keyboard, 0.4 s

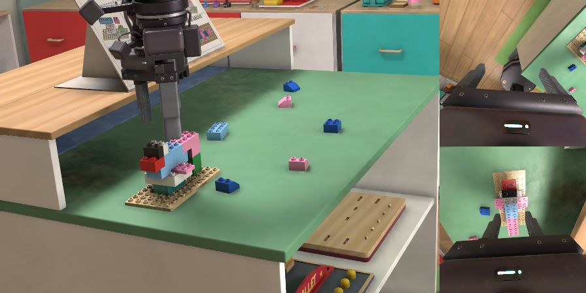R -136 375 1252, 0 100 2, -90 -1 44, 48. L -84 272 915, 0 100 1, -8 -1 100, 110. Base. Camera 519, -3 33 94, 100 8 0

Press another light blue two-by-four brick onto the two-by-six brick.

R> d25 f17 w82 i5 q3 l2 z4
